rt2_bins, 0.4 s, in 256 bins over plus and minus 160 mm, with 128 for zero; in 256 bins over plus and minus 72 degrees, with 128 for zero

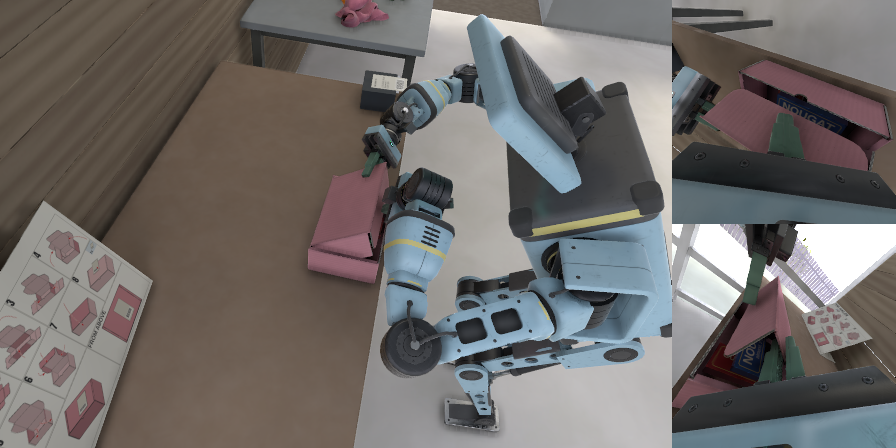R 511 -69 927, 21 97 -15, 58 0 82, 7. L 451 22 917, 33 -43 -84, 11 90 -42, 0. Base. Camera 478 802 1762, 8 -64 -77, -98 -19 6

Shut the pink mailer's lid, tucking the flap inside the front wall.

0 119 128 112 128 107 128 254 123 128 110 128 128 128 255 128 128 128
